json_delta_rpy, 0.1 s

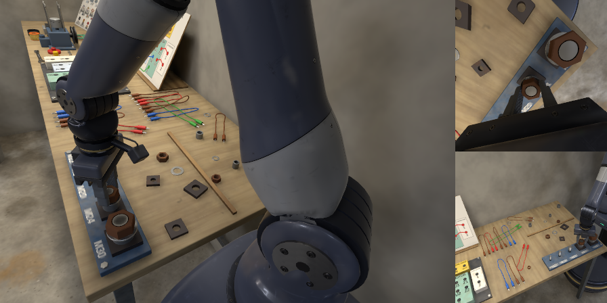R 419 132 69, 1 0 -100, -74 67 0, 35. Base. Camera 14 225 483, 55 -59 -59, -65 -75 15

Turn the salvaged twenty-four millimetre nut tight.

{"arm": {"rotation": {"roll": 0.0, "pitch": 0.2, "yaw": -0.1}, "grip": 0.00}}
